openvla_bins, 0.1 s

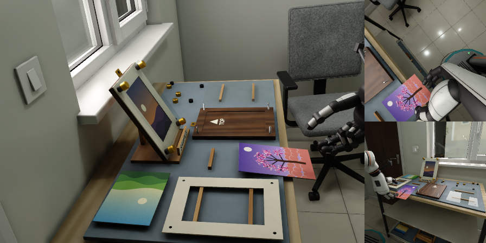R 378 37 993, -81 51 28, 58 64 50, 69, tips 21 23 177, 33 114 178, 8 113 177, -14 57 93, -31 56 84. Base. Camera 632, -10 -88 -47

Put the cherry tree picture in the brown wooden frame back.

134 128 127 125 132 136 119 128 130 128 128 125 128 128 126 129 128 128 128 128 128 128 128 128 128
